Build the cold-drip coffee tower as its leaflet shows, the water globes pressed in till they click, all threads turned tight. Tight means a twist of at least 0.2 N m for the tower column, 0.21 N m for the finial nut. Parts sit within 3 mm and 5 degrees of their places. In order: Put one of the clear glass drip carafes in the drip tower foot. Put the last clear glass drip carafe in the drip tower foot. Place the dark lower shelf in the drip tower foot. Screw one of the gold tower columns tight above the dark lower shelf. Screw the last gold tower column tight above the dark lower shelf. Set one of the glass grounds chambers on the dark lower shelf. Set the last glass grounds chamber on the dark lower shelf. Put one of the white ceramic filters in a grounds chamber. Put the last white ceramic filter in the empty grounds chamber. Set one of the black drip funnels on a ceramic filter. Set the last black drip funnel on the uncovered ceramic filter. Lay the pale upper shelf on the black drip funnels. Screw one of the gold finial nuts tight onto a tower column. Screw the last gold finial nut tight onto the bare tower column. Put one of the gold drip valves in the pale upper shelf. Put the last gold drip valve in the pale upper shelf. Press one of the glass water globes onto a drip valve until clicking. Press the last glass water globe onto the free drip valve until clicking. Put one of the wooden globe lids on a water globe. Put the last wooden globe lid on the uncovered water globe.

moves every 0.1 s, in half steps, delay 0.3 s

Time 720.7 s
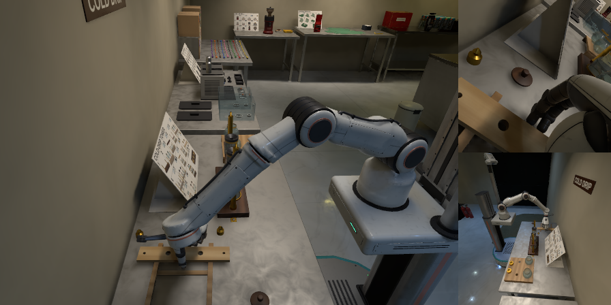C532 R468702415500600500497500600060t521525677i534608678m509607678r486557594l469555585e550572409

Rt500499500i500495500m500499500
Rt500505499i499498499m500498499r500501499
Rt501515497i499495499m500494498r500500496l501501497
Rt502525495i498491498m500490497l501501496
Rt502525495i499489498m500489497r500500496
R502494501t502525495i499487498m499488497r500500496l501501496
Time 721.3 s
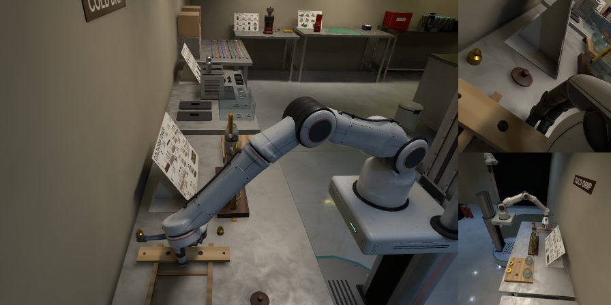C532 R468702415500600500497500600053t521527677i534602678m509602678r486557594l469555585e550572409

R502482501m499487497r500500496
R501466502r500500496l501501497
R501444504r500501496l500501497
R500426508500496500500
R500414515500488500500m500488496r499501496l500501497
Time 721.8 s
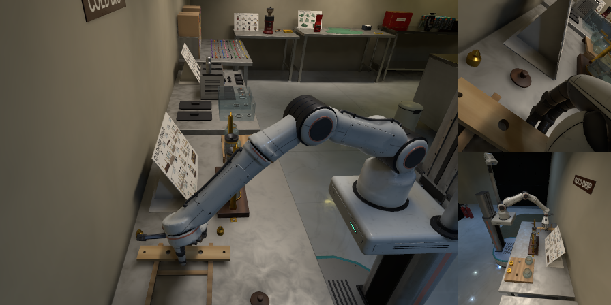C532 R468699415500600500496500600050t521530676i534601678m509601678r486557587l470557578e550571409

R500414523500482500500
R496416530500478500500r499501497l500501497
R494420537500474500500
R494426545502472499500r500502498l500501498
R494430554502470499500
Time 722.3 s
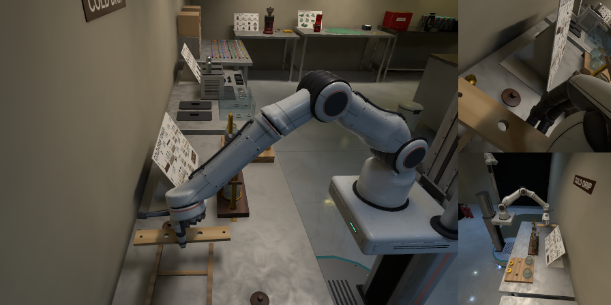C532 R467679419500600500486500599050t521530676i534601678m509601678r486558582l470558574e556557413

R492434560500468500500
R491440567500468500500r500502499
R491446573500468500500
R490450577500466500500
R489452582501466502500
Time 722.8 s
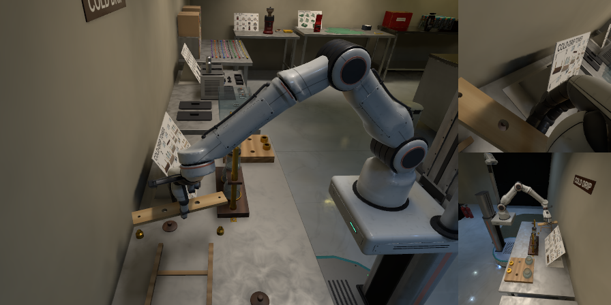C532 R465661432500600500459500591050t521530676i534601678m509601678r486560580l469560572e567541422

R494456585501466502500
R502456582501466502500
R508454581501468502500
R516454579501468502500
R523454577501468502500
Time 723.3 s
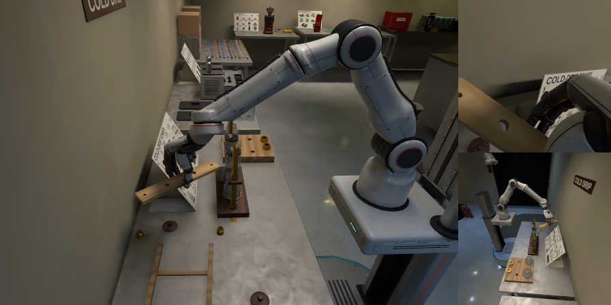C532 R462649454501600500431501573050t521530676i534601678m509601678r486561579l469560572e576532434

R529456569500470500500
R531460558500472500500
R533464551500474500500
R536466548500476500500
R539468543500476500500
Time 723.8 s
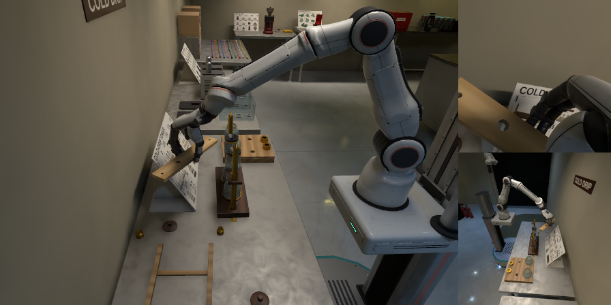C532 R467638473500600500413500549050t521530676i534601678m509601678r486561579l469560572e587525444

R545468542500476500500
R548468539498476501500
R552468539498474499500
R559466540499472498500
R565464540499470498500
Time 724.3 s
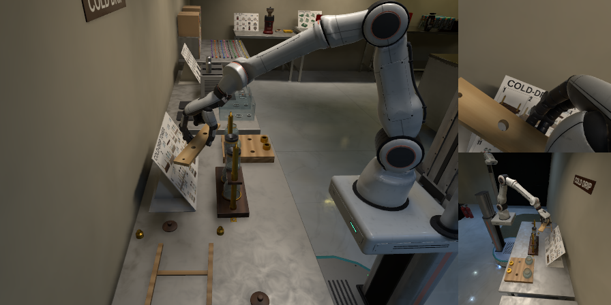C532 R477629486500600501404500528050t521530676i534601678m509601678r486561579l469560572e597521448

R574462544499470498500
R580462550498472499500
R578468549498480499500
R570480543499488498500
R549502526499494496500
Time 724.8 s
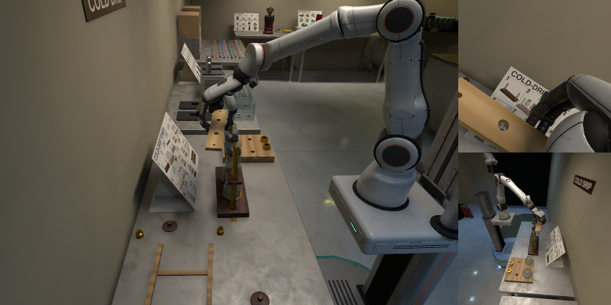C532 R494620497499600501400499501050t521530676i534601678m509601678r486561579l469560572e607518449

R527518513
R512520505
hold
hold
hold
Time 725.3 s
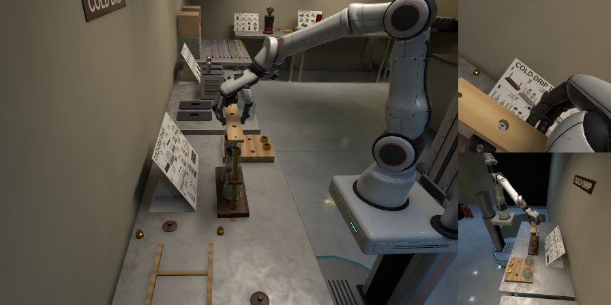C532 R507619506499600500400499493050t521530676i534601678m509601678r486561579l469560572e613517450

hold
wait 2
R501500498
hold
R501498498
hold
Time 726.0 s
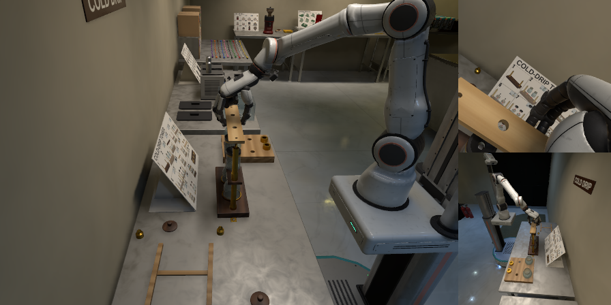C532 R507620506500600500400500493050t521530676i534601678m509601678r486561579l469560572e612517450

hold
R502502499498498501500
R502506499
R502510499
R502510499
R502514499
R502518499
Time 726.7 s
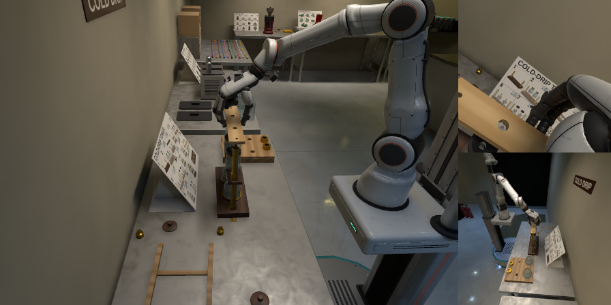C532 R507621505500600499400500492050t521530676i534601678m509601678r486561579l469560572e612518451

R501520498
R501516498
R502510499
hold
hold
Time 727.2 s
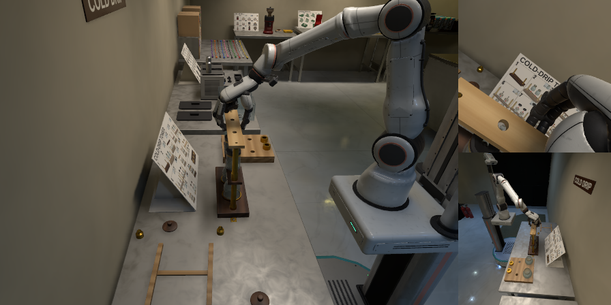C532 R507625505500600499400500492050t521530676i534601678m509601678r486561579l469560572e610518452

hold
R501498498t500513498i499494499m499494498
Rt501500500i500499500m500499500
Rt500499500i500501500m500501500
Rt500499500i500502500m500502500
Rt500499500i500502500m500502500
Rt500498500i500503500m500503500
Rt500496500i500504500m500504500r500498505l501498505
Rt500497500l500498504
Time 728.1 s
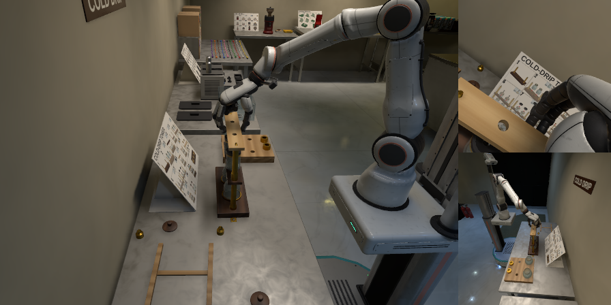C532 R507627505500600499400500492055t521527677i534604678m509604678r486561579l469560572e610518452

Rt500499500r500497510l501497508
Rt500501500l500499505
R500492500t500497500i500505500m500505500r500500505l500500505
R500480500r500500503l500500502
R502462499t500507500i500494500m500494500r500499504l501499504
R502444499t500513500i500487500m500487500
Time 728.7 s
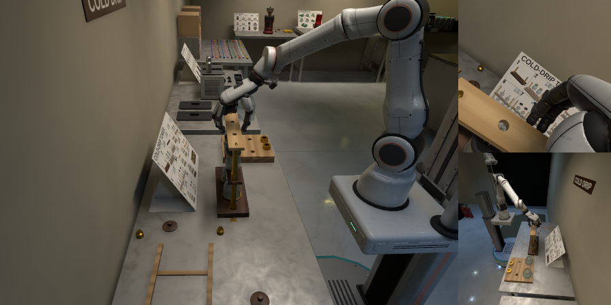C532 R507627505500600499400500492062t521524677i534608678m509608678r486558589l469556580e610518452

R502440499i500487500
R501448498t500506499i499497499m500497499r499500500
R501466498t500499500i500498500m500498500
R502484499t500502499i500497499m500497499
Rt501510498i500492499m500493498r500501497l501500497
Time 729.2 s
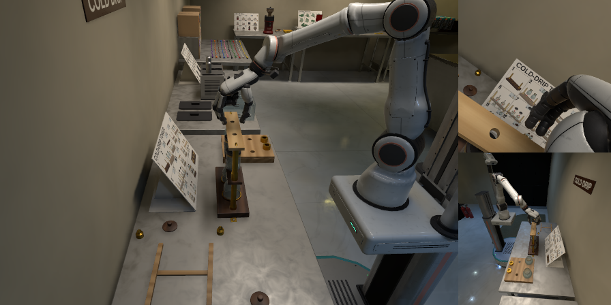C532 R507616505500600500400500492045t521533677i534600678m509600678r486557594l470556584e613517450

Rt500501500i500499500m500499500r501500500l501500500
R499500498502500499500t500502500i500499500m500499500
Rt499495502i500504501m500503502r500500502l500500502
Rt500497501m500502501
B500496500
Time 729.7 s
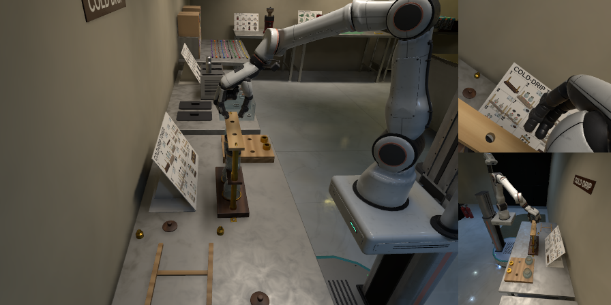C532 R507612505500600499400500492032t522540675i534594677m509595677r486557592l470556583e614517449

B500484500
B499468500
R502500508 B498455500
B498448500
B499449500
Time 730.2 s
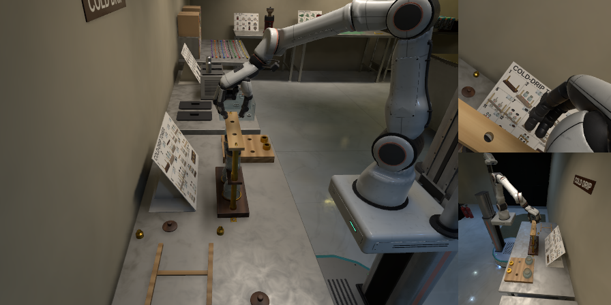C532 R507612507500600501400500492041t521535677i534597678m509598678r486557594l470556585e614517451

B499456500
B499468500
B499484500
hold
hold
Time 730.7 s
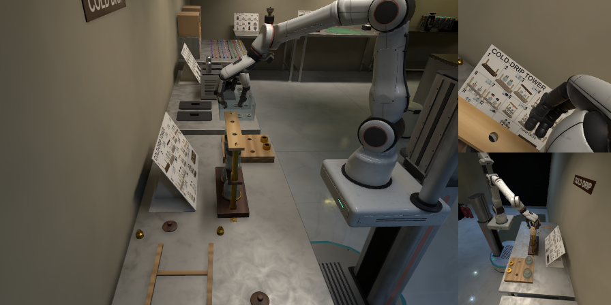C532 R506612534500600500400500492041t521535677i534598678m509598678r486557594l470556585e613517476

hold
hold
hold
hold
hold
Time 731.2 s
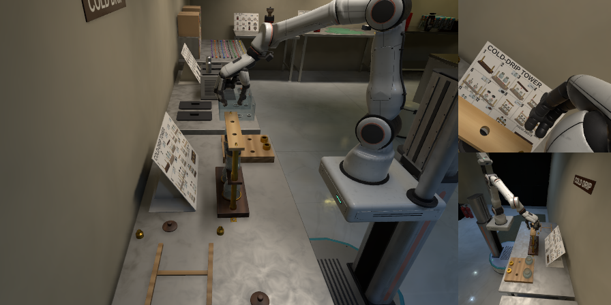C532 R506612537500600500400500492041t521535677i534598678m509598678r486557594l470556585e613517480

R492492488
R480486474500502500500
R465496458500504500500
R451512443500506500500
R442528433500510500500
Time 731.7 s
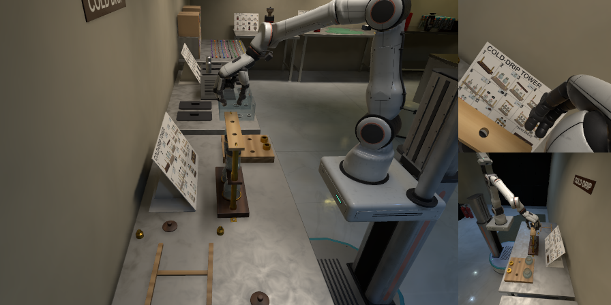C532 R505611536500600500400500492041t521535677i534598678m509598678r486557594l470556585e613517480

R438534426501514502500
R437540424501518502500
R439540423501520502500
R446542426501520504500
R455540427501520504500
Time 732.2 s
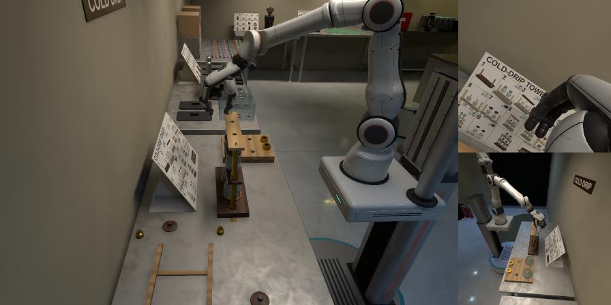C532 R490617519501600500400501502041t521535677i534598678m509598678r486557594l470556585e609517478

R463540427501520502500
R471540427501518502500
R480538427501516504500
R486536427499516502500
R494536427499516502500
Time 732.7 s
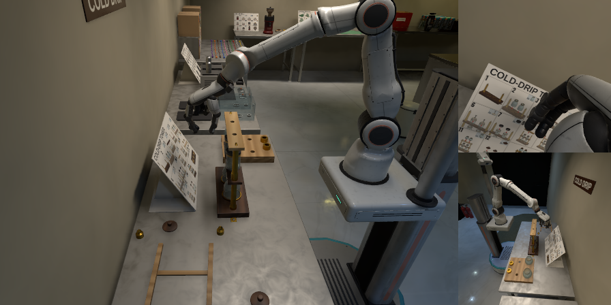C532 R477628500502600500402501521041t521535677i534598678m509598678r486557594l470556585e601519475

R503538427501518502500
R512540422501518502500
R519540420500518500500
R527542418500520500500
R533546416498522501500
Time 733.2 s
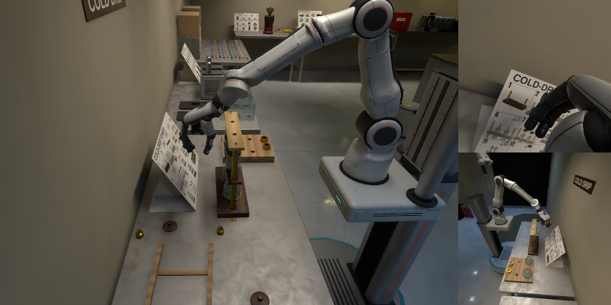C532 R475639480500600501407500536041t521535677i534598678m509598678r486557594l470556585e596520470

R536548420498520501500
R536550426500520500500
R532552435500520500500
R530558442498518499500
R525564449498516499500
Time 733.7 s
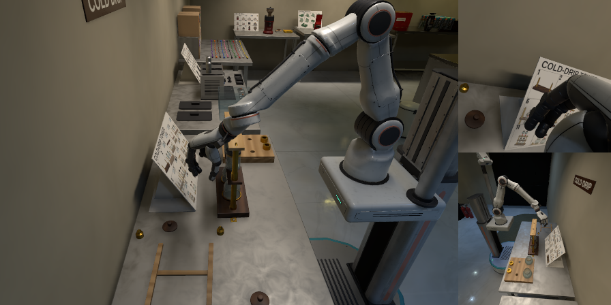C532 R483651458500600501415500553041t521535677i534598678m509598678r486557594l470556585e593522462

R521566457499516498500
R519572464500514500500
R517574470498512501500
R513578480498510501500
R508580485498508501500
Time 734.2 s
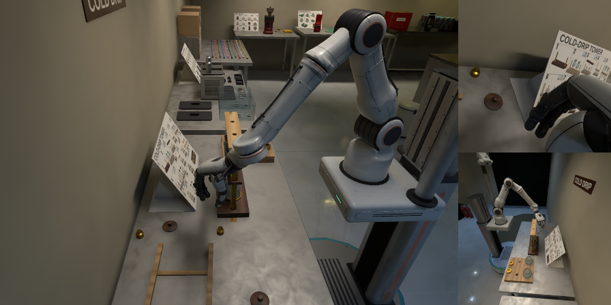C532 R490668444500600501425500567041t521535677i534598678m509598678r486557594l470556585e584527452

R506572492
R503556497500502500500
R502532499
hold
R502498501
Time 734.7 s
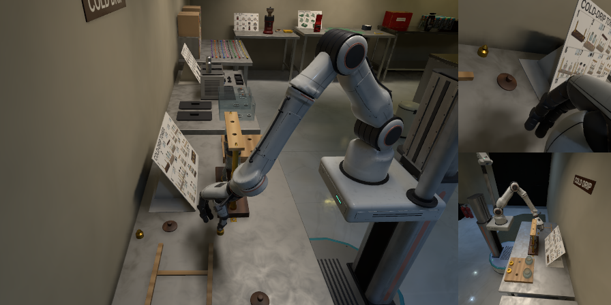C532 R492689439500600500430500572041t521535677i534598678m509598678r486557594l470556585e572538443

hold
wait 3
R501498504
hold
hold
R509510510
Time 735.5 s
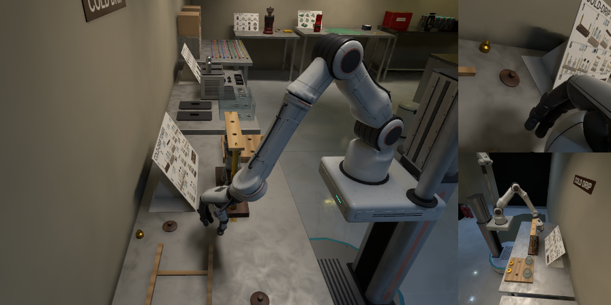C532 R492692439500600500431500572041t521535677i534598678m509598678r486557594l470556585e570541442

R517524516
R520536521
R521540523
R519536522
R515528517
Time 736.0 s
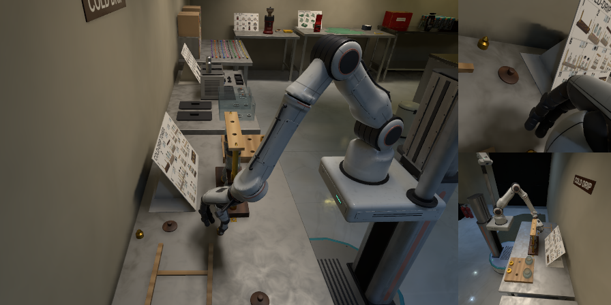C532 R494695441501600501431500572041t521535677i534598678m509598678r486557594l470556585e569542442

R509518510
R508514506
hold
hold
hold
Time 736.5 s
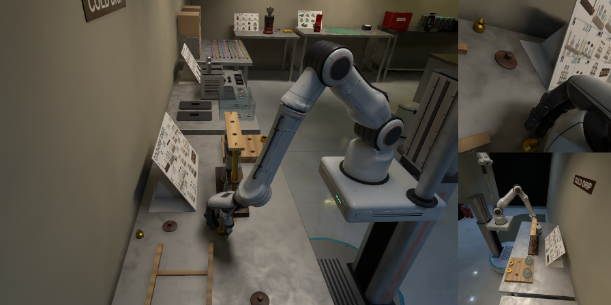C532 R498703445500600500431500572041t521535677i534598678m509598678r486557594l470556585e565546442

R504502501
R504498501t500504500i500496500m500496500
R504498501t500506500i500494500m500494500
Ri500494500
Rt500505500i500494500m500494500
Rt499504500i500494500m500494500
Rt499504500i500494500m500494500
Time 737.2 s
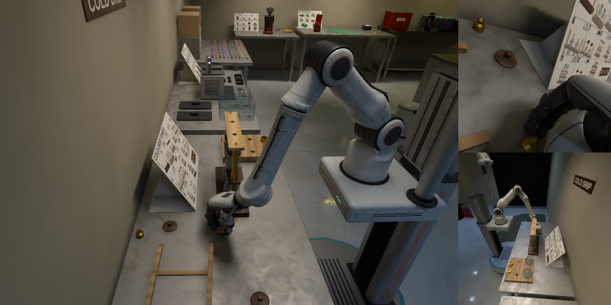C532 R498703445500600500431500572033t522539677i534593678m509593678r486557594l470556585e565546442

Rt500505500i500494500m500494500
Rt500505500i500494500m500494500
Rt500501499i500499499m500494499
Rt500505499i499497499m500498499
Rt501509497i499496498m500497497r500500497l500500497
